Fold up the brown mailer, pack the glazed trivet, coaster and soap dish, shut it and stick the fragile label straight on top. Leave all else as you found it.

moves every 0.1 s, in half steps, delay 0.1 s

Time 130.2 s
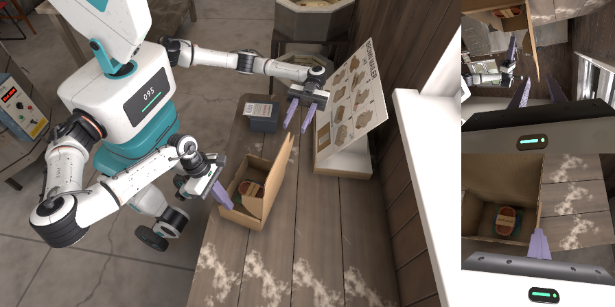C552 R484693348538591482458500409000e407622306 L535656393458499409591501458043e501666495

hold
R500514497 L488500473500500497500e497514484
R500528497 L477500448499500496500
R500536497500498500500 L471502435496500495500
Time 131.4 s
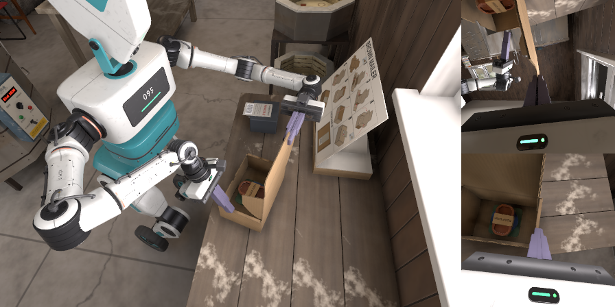C552 R485698347539590483459500409000e407625306 L528656380458500409591495458002e501669489

L485508507470498436500
L482512510463498422500
L484516509460498416500e486528514
L487520506460498416500e486526512
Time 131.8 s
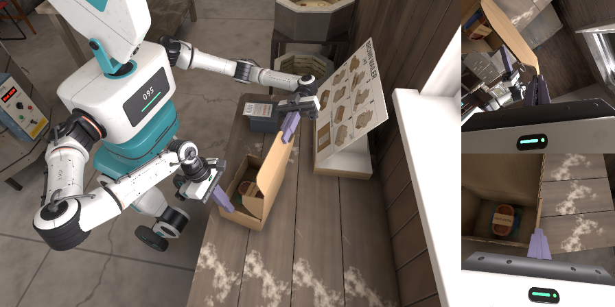C552 R485698347539590483459500409000e407625306 L524657381458500409577447464002e499673491

L490524506462498417500
L493526504462498417500
L497528503460498416500
L500528500460500416500
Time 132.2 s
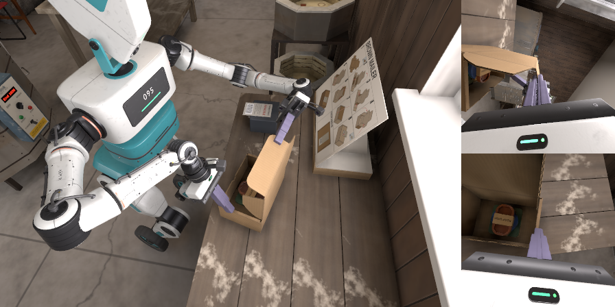C552 R485698347539590483459501409000e407625306 L521662383458500409529405486002e495679492

L504528499462500417500
L506526498460500419500e490518488
L507522496466500429500
L504502499494500487500
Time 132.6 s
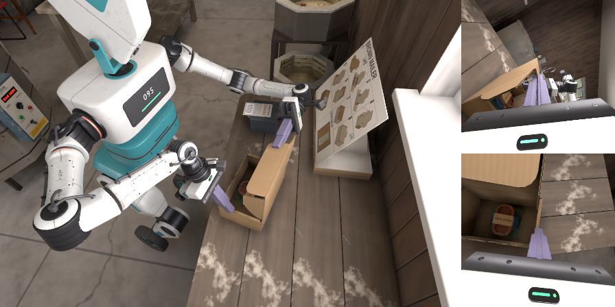C552 R485698347539590483459501409000e407625306 L521668383458500409470406514002e493684489

L498482501521500550500
L498474501534500578500
L502472499536500583500
L506472498537498584500e514474514
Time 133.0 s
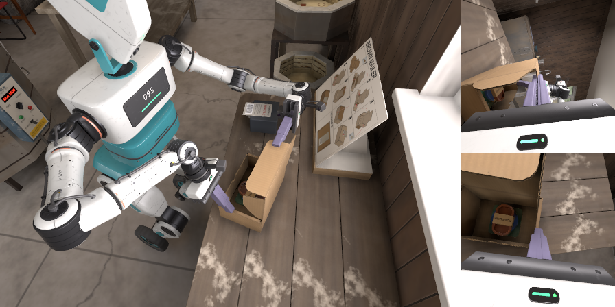C552 R485698347539590483459501409000e407625306 L521664383458501409504400498002e493683490

L507476496534498578528e515474511
L507486496520498549500e508484506
L506496498507498518500e503496503
hold
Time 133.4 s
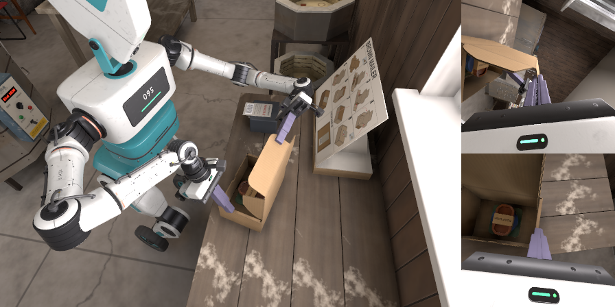C552 R485698347539590483459501409000e407625306 L522660383458500409547414478002e496678492

hold
L502504499499500498500
L504504505
R499512498 L517502533
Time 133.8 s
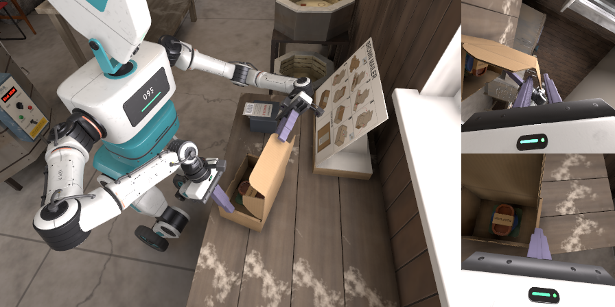C552 R485698347539590483459500409000e407625306 L522660383458500409547414478030e496678492

R499504498 L531500558500500497500
R500496500 L529498554503506476500
R500488500 L522494536507512452500
R500482500 L515492521510516437500
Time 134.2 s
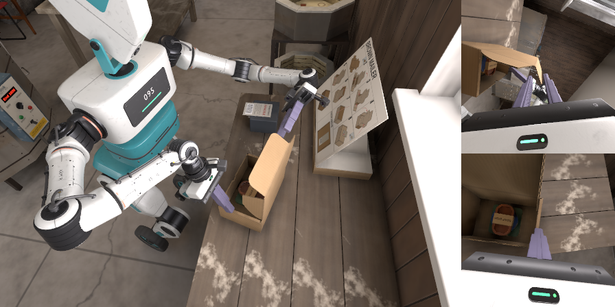C552 R485698347538591483459500409000e407625306 L527660392457504410540411477030e497675495

R500478500500500500510 L513494515512516427500
R497468500500500500509 L510494512512518424500
R494454500500500500514 L512492511512518424500
R493448501 L512494511512518427500e513446502
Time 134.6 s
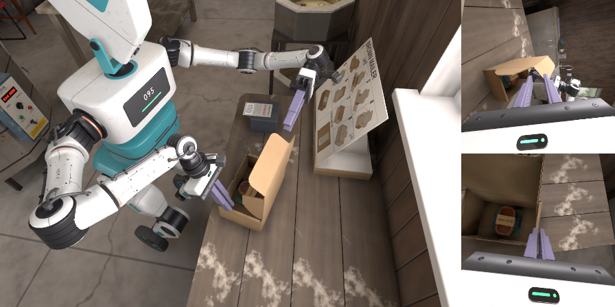C552 R484693347538591483459500409006e406623306 L530658396456534417488406468030e503663492

R492448499500500500512 L512496511512518427500
R491448502e488472505 L512498511512518424500
R493448501500500500507 L511502509512520427500
R493448501 L512504508512534440500
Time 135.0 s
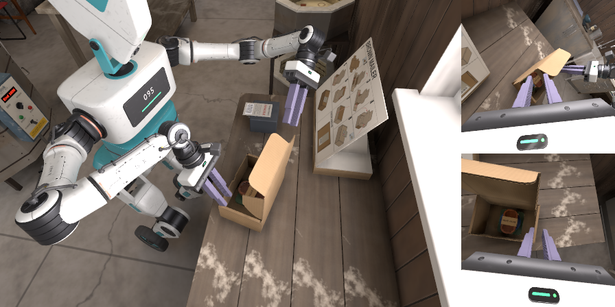C552 R482680347539591483459500409029e403617306 L533657399476565428430437467030e505653494

R494450500498500501507 L514508507515548453503
R504452499501500504500 L511514504519556460500
R516456497502500506500 L510518505522558464505
R529470494505500509500 L508520504522560464500
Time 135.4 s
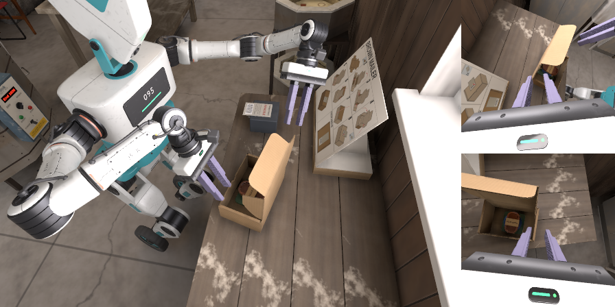C552 R483669347537591483459500409036e402613307 L536659400478581445405469492033e506645486

R540484492506498513500 L508522504520560462500
R546494490506498513500 L510524502520560462500
R545498491505498512500e541496523 L510522502520556465500
R527500495504500507500e524494516 L504514502513534478500
